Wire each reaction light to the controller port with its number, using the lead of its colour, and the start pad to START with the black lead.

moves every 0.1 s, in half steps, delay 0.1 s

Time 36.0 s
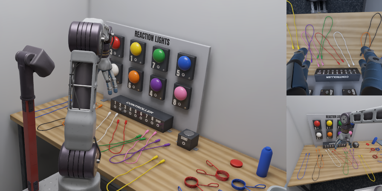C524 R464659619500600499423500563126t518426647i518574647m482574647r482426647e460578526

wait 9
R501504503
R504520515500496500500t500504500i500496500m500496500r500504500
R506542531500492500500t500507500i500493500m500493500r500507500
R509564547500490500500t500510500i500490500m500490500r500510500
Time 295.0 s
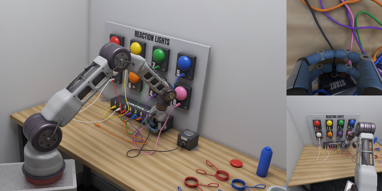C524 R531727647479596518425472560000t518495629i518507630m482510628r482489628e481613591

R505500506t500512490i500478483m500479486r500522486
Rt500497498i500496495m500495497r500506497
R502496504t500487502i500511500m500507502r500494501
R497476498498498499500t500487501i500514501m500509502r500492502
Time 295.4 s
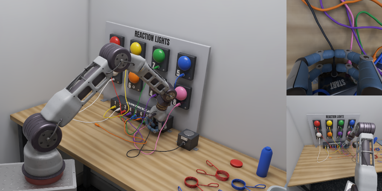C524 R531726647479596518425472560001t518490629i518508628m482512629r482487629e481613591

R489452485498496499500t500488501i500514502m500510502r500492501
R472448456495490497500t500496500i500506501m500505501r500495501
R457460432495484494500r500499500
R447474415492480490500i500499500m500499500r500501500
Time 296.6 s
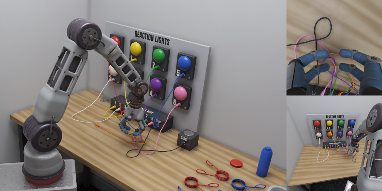C524 R499714609495600502402494517022t518481631i518519630m482519630r482481630e448584569

R433502498498462496500
R436504509499462497500
R435506516499462497500
R438508523499462497500
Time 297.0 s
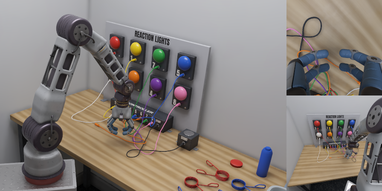C524 R487714610497600500400497492022t518481631i518519630m482519630r482481630e442582568

R439506526501462498500
R441508530501462498500
R443512534501462498500
R447514541501460498500
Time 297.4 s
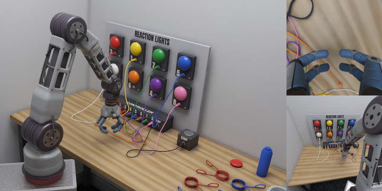C524 R473717617500600499408500462022t518481631i518519630m482519630r482481630e435581571

R450518551500460500500
R462526566502462501500
R476532581502464501500
R494532586500468500500
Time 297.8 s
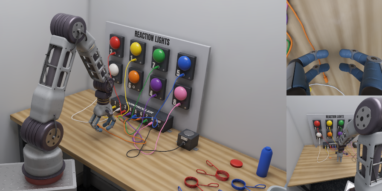C524 R465722630500600500422500437022t518481631i518519630m482519630r482481630e436584581

R509528582500474500500
R519520564503482499500
R521514546503490499500
R515506525
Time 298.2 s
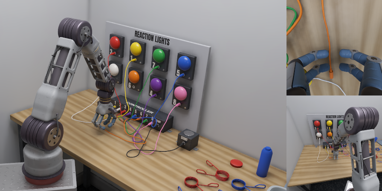C524 R467726643500600500431500427022t518481631i518519630m482519630r482481630e439589590

R506502509500498500500
hold
hold
hold
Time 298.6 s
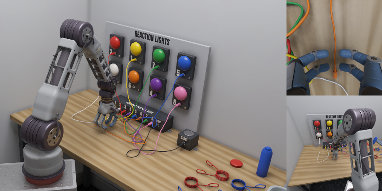C524 R469726645500600500433500426022t518481631i518519630m482519630r482481630e440590593

hold
hold
hold
hold
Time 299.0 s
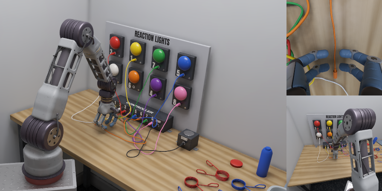C524 R469726645500600500432500426022t518481631i518519630m482519630r482481630e440590593

R485504511
R469510524
R461520532
R464526531
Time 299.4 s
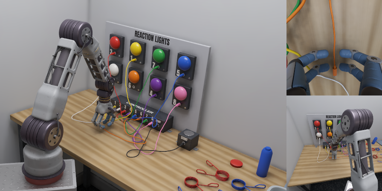C524 R464728649501600500432500426022t518481631i518519630m482519630r482481630e438592596

R476530520
R490526508
R499516502
hold
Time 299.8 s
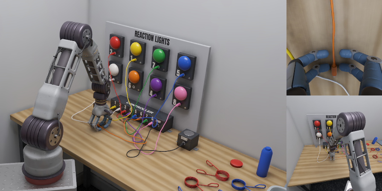C524 R461733652500600500432500426022t518481630i518519630m482519630r482481630e438594600

hold
R500504500500502500500t500503501i500497501m500497501r500503501
Rt500504501i500496501m500496501r500504501
Rt500504500r500505500
Rt500504500i500495500m500495500r500505500
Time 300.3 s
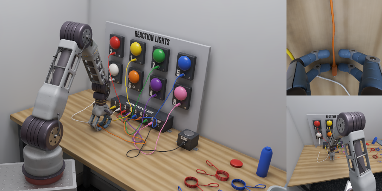C524 R461733652500600500432500427015t518484631i518516630m482516630r482484631e438594600

Ri500495500m500495500r500505500
Rt500503500r500505500
Rt500503500i500496500m500501500r500499500
Rt500503500i500495500r500499500
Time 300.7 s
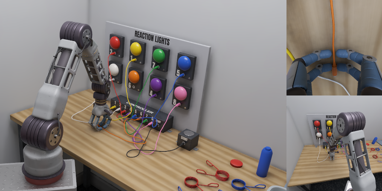C524 R461733652500600500432500427007t518488630i518511630m482513630r482487631e438594600

Rt500504500
Ri500496501
Rt500503501i500496501
Rt500504500i500495500
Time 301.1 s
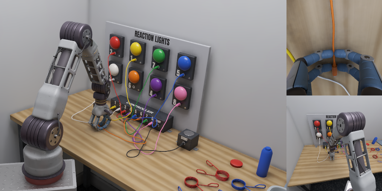C524 R461733652501600500432500427000t518491631i518507630m482514630r482486630e438594600

Ri500495500
Rt500503497i500494496m500495497r500506497
Rt500512491i500481486m500482489r500519488
Rt500519485i500472476m500473480r500528479
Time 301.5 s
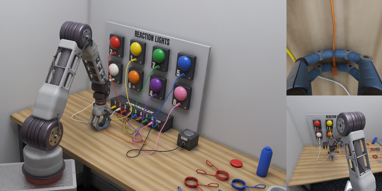C524 R461733652501600500432500427000t518492630i518506630m482512629r482489629e438594600

R499492497502504501500t500520483i500470473m500471477r500529476
R499468494502510501500t501520484i500471474m500472479r500528477
R496450492501520503500t501518486i500473476r500528478
R490446490502528504500
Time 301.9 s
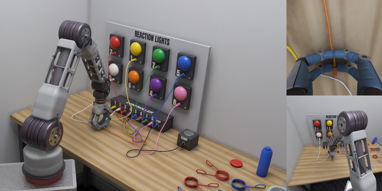C524 R460729651500600501428501430000t518494629i518504629m482511628r482490628e437593598

R484450491505534503500t500519485i500472475
R484456491507534505500t500520484i500471474m500471479
R485464494507534505500r500528478
R488466496507536505500i500471473
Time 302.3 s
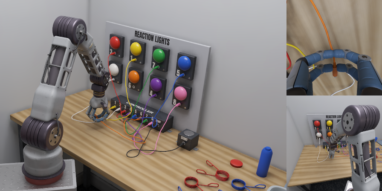C524 R457718650498600505412501452000t518494630i518504630m482511628r482490628e433586588

R490466500507536505500m500471478r500529478
R495466507507534505500
R499466512508534503500
R504464515509534501500
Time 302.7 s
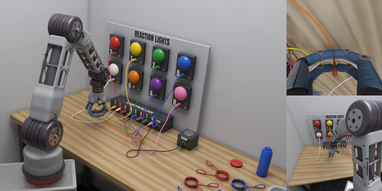C524 R456711651497599511403500476000t518494630i518504630m482511628r482490628e430583582

R508464517509534501500
R511464522509536501500
R513466526509536501500
R517468529509534501500
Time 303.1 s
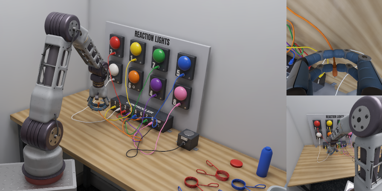C524 R457705655500599517400500499000t518494630i518505630m482511628r482490628e429582578

R522472532508534498500
R524474536508534498500
R526480540508534498500
R531484543508536498500
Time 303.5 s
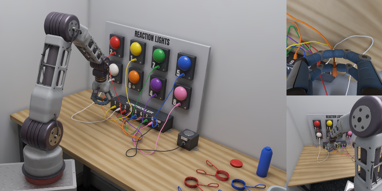C524 R463698663506597523404500527000t518494630i518505630m482511628r482490628e429582578

R536490547509536497500
R538492548508534496500
R534494543507528497500
R527498535504522498500
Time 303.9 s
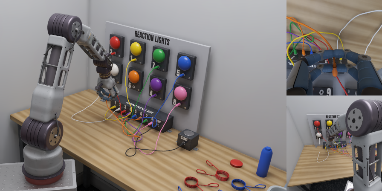C524 R471696673514596525413500549000t518494630i518505630m482511628r482490628e431584584

R517498521504514498500
R506500509
R502498501
hold
